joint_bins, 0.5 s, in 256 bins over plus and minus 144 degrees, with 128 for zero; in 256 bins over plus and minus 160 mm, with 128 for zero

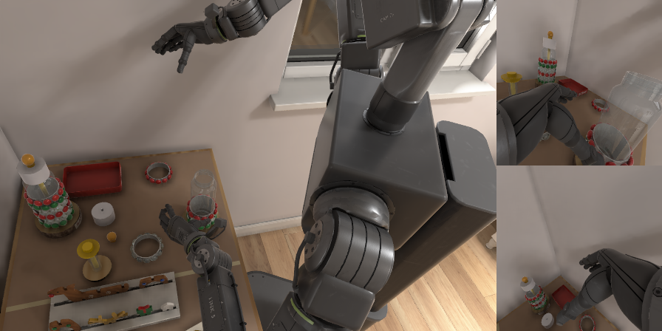R joints -19 133 25 134 -126 38 -30, 501 -170 481, 39 59 -71, 83 -56 0, 81, tips 13 -10 103, 18 89 104, 3 90 105, -11 90 102, -24 88 86. L joints 9 41 -60 116 -21 -25 116, 386 1 138, 11 -82 -56, -99 -7 -10, 81, tips 12 19 99, 18 -96 101, 3 -97 101, -10 -98 97, -24 -95 81. Torso joints 816. Base. Camera 203 464 915, 7 -66 -74, -96 -26 14

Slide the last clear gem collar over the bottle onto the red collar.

128 128 128 128 128 128 128 255 128 128 128 128 128 128 128 128 128 128 128 128 128 128 128 119 120 136 126 115 118 134 255 128 128 128 128 128 128 128 128 128 128 128 128 128 128 128 128 128 128 128
